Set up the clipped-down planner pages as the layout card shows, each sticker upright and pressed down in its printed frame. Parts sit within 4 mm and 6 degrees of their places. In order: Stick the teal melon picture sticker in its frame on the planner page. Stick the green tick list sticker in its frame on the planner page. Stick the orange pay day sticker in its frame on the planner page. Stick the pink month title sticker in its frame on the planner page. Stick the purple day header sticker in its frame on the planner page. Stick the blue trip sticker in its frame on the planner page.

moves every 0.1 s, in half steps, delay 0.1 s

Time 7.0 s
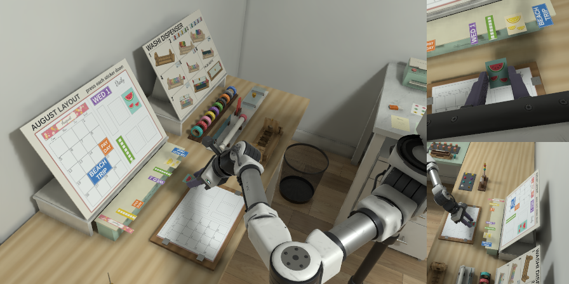C540 R501710447440576527541500591036e551657343

R555538515
R537532509500500498500
R524526503
R510514501
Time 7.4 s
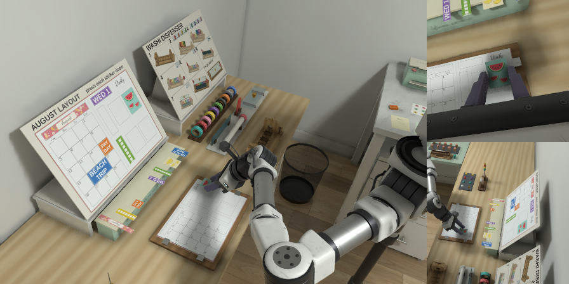C540 R512717451442577527541500591036e550662345

hold
hold
hold
R500508502
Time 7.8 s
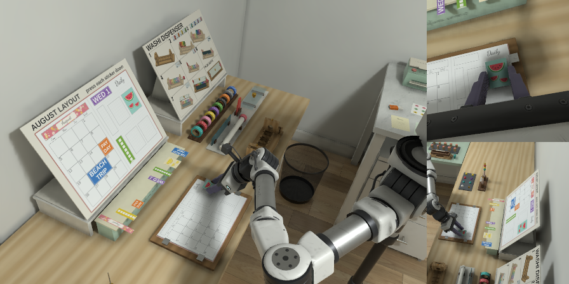C540 R514719451442577527541499591036e550663346

R500516502
R500518500
R500514500500500500509
R500508500
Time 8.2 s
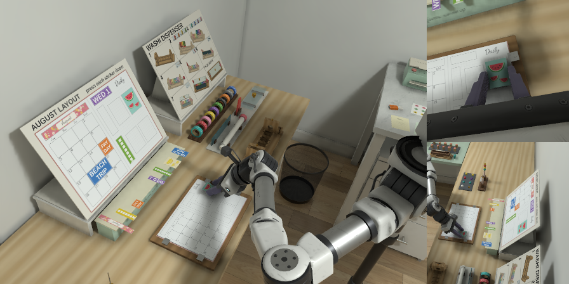C540 R514722451442577527541499591036e550665346

hold
hold
hold
hold
